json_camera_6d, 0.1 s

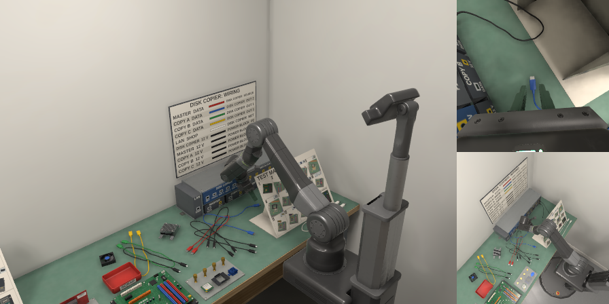R 129 229 2070, 44 75 49, 24 42 -87, 26. Base. Camera 1189, -4 -90 -44
{"arm": {"position": [0.129, 0.229, 2.070], "rotation": [0.863, -0.506, -0.006, 0.243, 0.425, -0.872], "gripper": 0.026}, "base": [0.000, 0.000, 0.000]}

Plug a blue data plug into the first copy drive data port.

{"arm": {"position": [0.132, 0.238, 2.076], "rotation": [0.859, -0.512, -0.010, 0.243, 0.426, -0.872], "gripper": 0.026}, "base": [0.000, 0.000, 0.000]}
